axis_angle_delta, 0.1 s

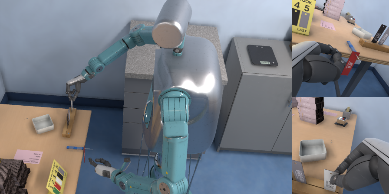R 531 -239 850, 6 54 -84, 99 -11 0, 0, tips 15 39 124, 16 53 126, 7 43 74. L 326 81 753, 14 -87 -47, -99 -16 -1, 0, tips 33 -78 95, 29 -109 122, 5 -40 64. Base. Camera 173 1179 2210, -2 -74 -68, -100 -5 7

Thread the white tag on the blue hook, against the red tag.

right position: 0.0 0.0 0.3; thumb: 0.1 0.8 -0.4; index: 0.2 -1.1 -0.5; middle: 0.0 0.0 -0.2
left position: 0.0 0.0 0.0; thumb: 0.0 0.0 0.0; index: 0.0 0.0 0.0; middle: 0.0 0.1 0.1
